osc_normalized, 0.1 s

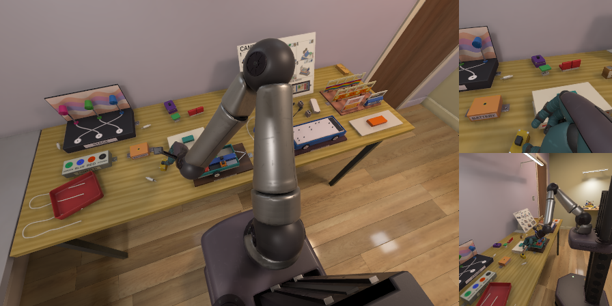R 478 235 74, 25 59 -77, 92 -40 0, 13, tips 15 27 125, 15 67 125, 7 43 74, -10 41 66, -22 39 60. Base. Camera 9 132 733, 52 -18 -83, -32 -95 0

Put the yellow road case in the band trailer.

[0.014, 0.021, -0.025, 0.000, 0.000, 0.000, 0.72, 0.000, 0.000, 0.000, 0.000, 0.000, 0.000, 0.000, 0.000, 0.000, 0.000, 0.000, 0.000, 0.000, 0.000, 0.000, 0.000, 0.000, 0.000]
